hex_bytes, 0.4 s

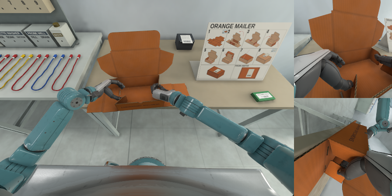R 60 446 369, -3 36 93, -100 1 -3, 0, tips 16 40 123, 21 51 125, 6 51 124. L -133 446 327, 70 71 7, 5 4 -100, 58, tips 14 -11 124, 21 -84 125, 4 -84 125. Base. Head 1 57. Camera 500, 0 84 55, 100 0 0

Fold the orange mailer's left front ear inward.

800800800800800800FFF80080080080080080080080080079E7E27A680B80E7F665080580280D800800800800800800800800800800800
